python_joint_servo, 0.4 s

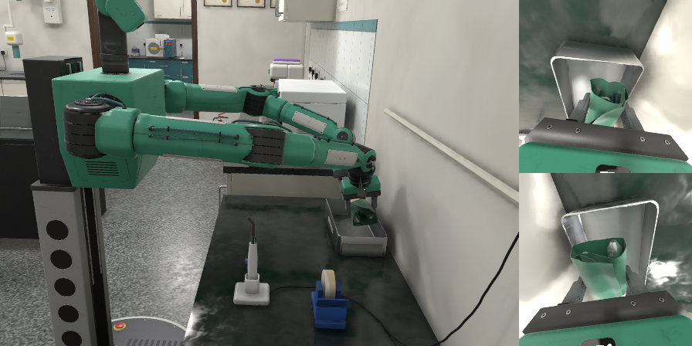R joints 86 -1 -106 42 106 -58 -53, 786 68 871, 16 29 -94, -98 -2 -18, 67. L joints 85 32 -103 59 114 -56 -73, 787 217 863, 16 -40 -90, 98 1 17, 53. Torso joints 628. Base. Camera 495 -1203 1421, -3 95 -32, 100 4 3
right.servo_j([1.505, -0.020, -1.855, 0.739, 1.851, -1.010, -0.918])
right.gripper.move(0.067)
left.servo_j([1.481, 0.551, -1.789, 1.023, 1.984, -0.980, -1.268])
left.gripper.move(0.053)
torso.move(0.628)
base.move(0.000, 0.000, 0.000)

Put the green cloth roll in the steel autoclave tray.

right.servo_j([1.433, -0.039, -1.850, 0.671, 1.836, -0.972, -0.971])
right.gripper.move(0.062)
left.servo_j([1.409, 0.511, -1.780, 0.960, 1.980, -0.936, -1.309])
left.gripper.move(0.047)
torso.move(0.630)
